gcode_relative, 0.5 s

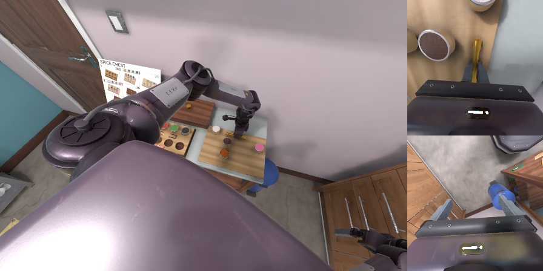R 395 -430 103, 0 0 -100, 0 100 0, 110. L 564 170 25, 0 0 -100, 92 40 0, 11. Base. Head 40 58. Camera 108 43 726, 40 34 -85, 64 -77 0

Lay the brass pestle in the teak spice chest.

T2 G91 G1 X-2.3 Y2.7 Z40.8 A0.0 B0.0 C0.0 S6.7
